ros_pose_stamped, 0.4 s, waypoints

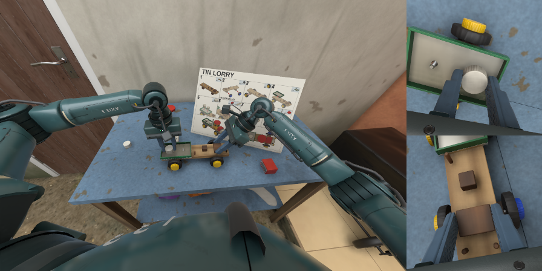R 466 39 68, -19 58 -79, 95 30 -1, 42. L 411 219 78, 0 0 -100, -38 93 0, 30. Base. Head 13 44. Camera 109 18 466, 70 16 -69, 22 -98 0
right_pose: {position: {x: 0.4661, y: 0.0388, z: 0.0685}, orientation: {x: -0.561, y: -0.762, z: -0.189, w: 0.264}}
right_gripper: {position: 0.0415}
left_pose: {position: {x: 0.4105, y: 0.2185, z: 0.0783}, orientation: {x: -0.191, y: 0.982, z: -0.001, w: 0.000}}
left_gripper: {position: 0.0295}
base: {forward: 0.0000, left: 0.0000, turn_left: 0.000}
head: {pan: 0.221, tilt: 0.767}

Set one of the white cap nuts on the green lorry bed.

right_pose: {position: {x: 0.4663, y: 0.0389, z: 0.0684}, orientation: {x: -0.557, y: -0.764, z: -0.191, w: 0.262}}
right_gripper: {position: 0.0366}
left_pose: {position: {x: 0.4098, y: 0.2180, z: 0.0782}, orientation: {x: -0.026, y: 1.000, z: -0.001, w: 0.000}}
left_gripper: {position: 0.0243}
base: {forward: -0.0003, left: -0.0001, turn_left: 0.000}
head: {pan: 0.219, tilt: 0.767}
